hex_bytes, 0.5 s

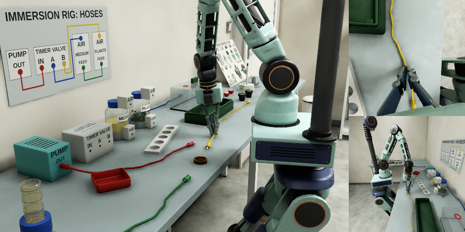R 148 464 1340, 14 99 10, 97 -12 -20, 5. Base. Camera 495, 0 29 96, 100 1 0

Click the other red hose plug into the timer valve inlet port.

800800800800800800D27800800800
